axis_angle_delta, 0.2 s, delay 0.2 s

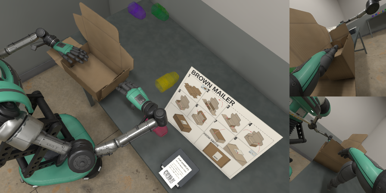R 449 -280 934, -6 61 -79, -7 79 61, 96, tips 15 -12 123, 21 105 124, 4 107 125, -13 107 122, -28 105 102. L 366 109 845, 5 -50 -86, -48 74 -46, 29, tips 57 -103 74, 27 -140 101, 4 -153 102, -18 -145 98, -40 -123 85. Base. Camera 213 -692 1794, 32 37 -87, 78 -62 2

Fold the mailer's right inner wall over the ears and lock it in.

right position: -0.5 6.3 1.4; rotation: -0.98 -0.08 0.19 5.1; thumb: -0.1 0.0 -0.1; index: 0.0 0.0 0.0; ring: 0.0 0.1 0.0; little: -0.1 0.0 0.0
left position: 0.1 0.0 -0.9; rotation: -0.34 0.94 0.02 1.1; gripper: 2.6; thumb: -0.6 -0.3 0.0; index: 0.0 -0.3 -0.4; middle: 0.0 0.0 0.0; ring: 0.0 0.0 -0.1; little: -0.1 0.2 0.2
base: 0.0 0.0 0.0
